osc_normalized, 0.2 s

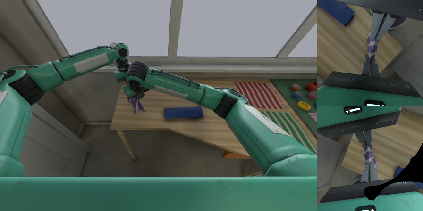R 568 113 903, 30 17 -94, 52 -85 1, 3. L 636 153 892, -21 -13 -97, -52 85 0, 4. Base. Head 0 52. Camera 132 1 1395, 61 0 -79, 0 -100 0

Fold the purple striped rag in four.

[0.018, -0.052, 0.018, -0.008, 0.001, 0.195, 0.98, -0.023, 0.002, 0.026, -0.008, 0.001, 0.183, 0.98, 0.000, 0.000, 0.000, 0.000, 0.000]
